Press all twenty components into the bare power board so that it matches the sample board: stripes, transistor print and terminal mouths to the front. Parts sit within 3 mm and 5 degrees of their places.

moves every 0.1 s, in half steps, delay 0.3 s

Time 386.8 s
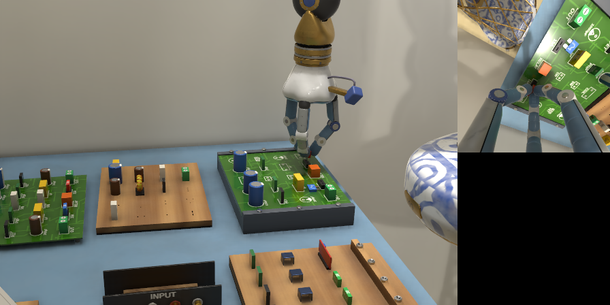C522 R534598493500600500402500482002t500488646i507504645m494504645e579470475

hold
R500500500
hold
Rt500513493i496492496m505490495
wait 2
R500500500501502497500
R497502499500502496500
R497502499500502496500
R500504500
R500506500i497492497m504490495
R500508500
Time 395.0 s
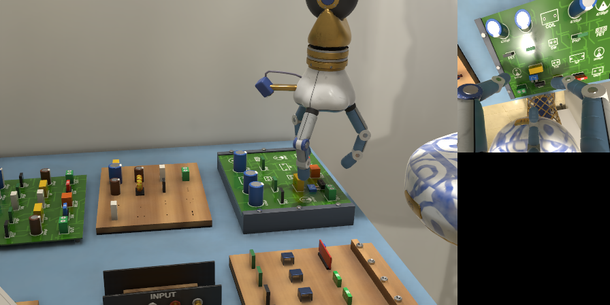C522 R536593470500600500557500582068t500450647i533519640m467519641e588469457

Rt500512489i497498499m503498499
Rt500510493
Rt500506499m502499499
Rt500498503i494497497m506497497
Rt500495501i499500500m501500500
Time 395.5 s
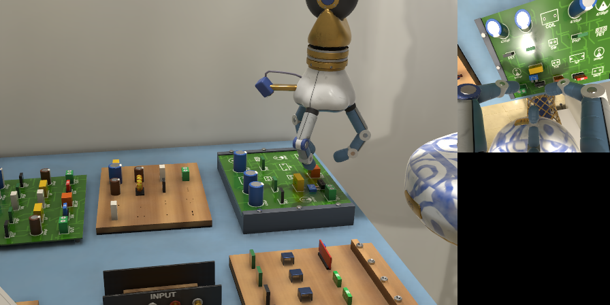C522 R536593470500600500557500582044t500467636i524514633m476514633e588469457

Rt500500498i501501501
Rt500503497
hold
Rt500503499
hold
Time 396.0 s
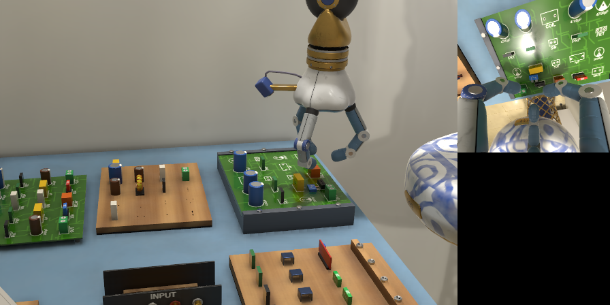C522 R536593470500600500557500582038t500470634i522513632m478513632e588469457

Rt500502500
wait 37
R500508500
R500518500
R500530500
R502538499
R500540500
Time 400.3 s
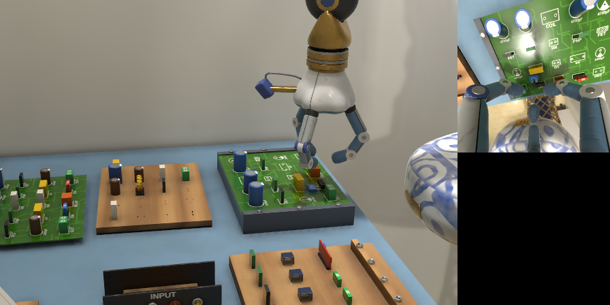C522 R536594470500600500557500582036t500474632i522513633m478513632e587469456

R500538500
R500528500
R500516500
R500508500
R502502499500498500500
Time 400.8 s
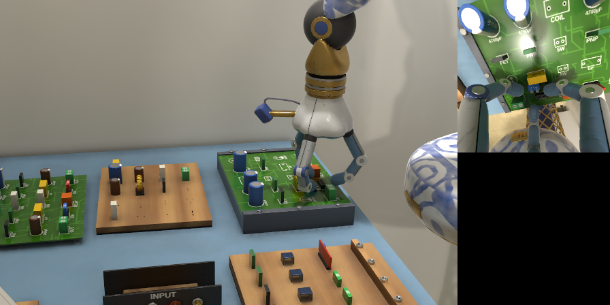C522 R536604470500600500557500582036t500474632i522513633m478513632e578473453

hold
hold
hold
R500502500
hold
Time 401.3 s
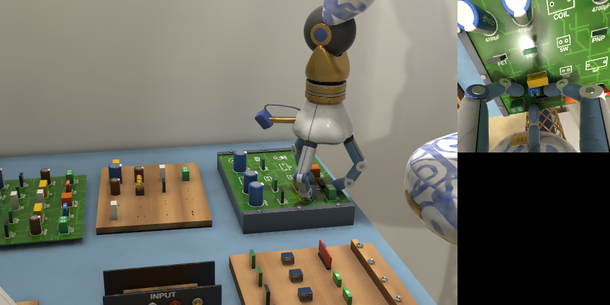C522 R536606469500600500556500583036t500474632i522513633m478513632e576474452

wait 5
R498502501
hold
R500502500
hold
hold
Rm499500501
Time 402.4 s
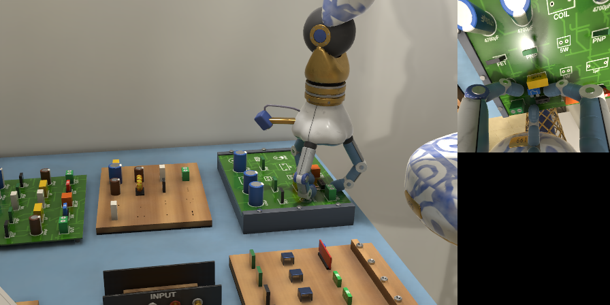C522 R536606470500600500556500583035t500474632i522513632m478513632e576474452

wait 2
Rt500505500i496498500m504498500
hold
Ri496497500
Rt500503500i496497500m504498500
Rm503498501
Rt500503501i496498501m503498501
Rt500503501i496498501m504498501
Rt500499500i499500500m500499500
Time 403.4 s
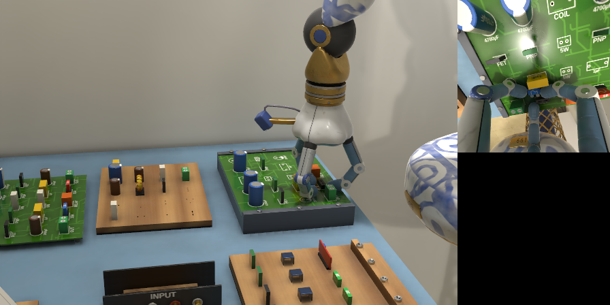C522 R536606470500600500556500583024t500480632i517510632m483510632e576474452

Rt500501498i497498498m503498498
Rt500503497i496497496m504498496
Rt500503498i497497497m504498497
Rm503498498
Ri498496498
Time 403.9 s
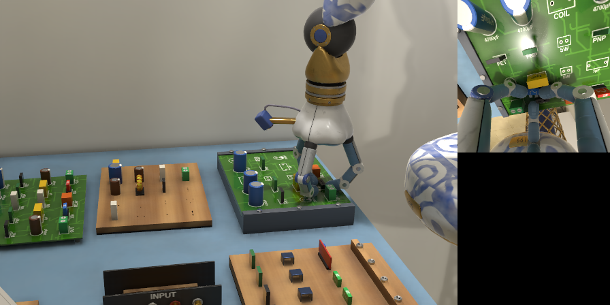C522 R536606470500600500556500583021t500480632i515509632m485509632e576474452

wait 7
Ri498495498
hold
hold
R497498499
R497492499
R500486500
R501482502i498494498m501501500
R500482500i498495498m501500499
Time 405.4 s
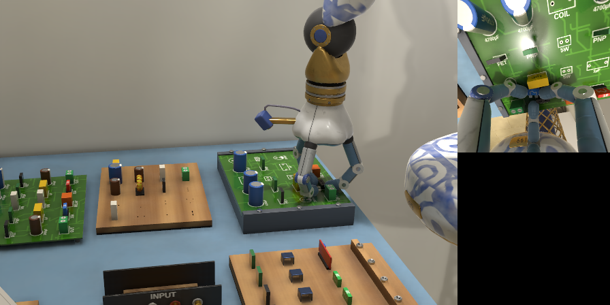C522 R536606469500600500556500583020t500480632i515509632m485508631e576474452

R500482500
R500482500
R500482500
R500482500
R500484500
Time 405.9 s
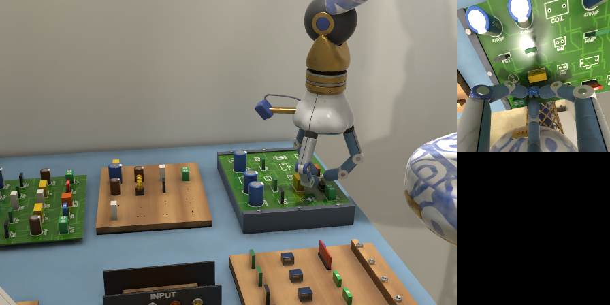C522 R536601469500600500556500583019t500480632i515509632m488507630e580472453

hold
hold
hold
hold
hold
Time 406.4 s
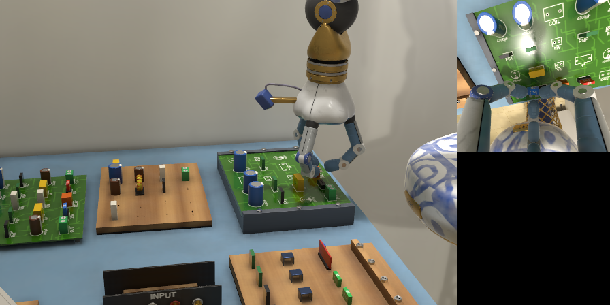C522 R536598469500600500556500583019t500480632i515509632m488507630e583470454

R500490500500490500500
R502480499500476500500
R504482495500450500500
R507492492500426500500
R506498490500410500500
R508498489500404500500
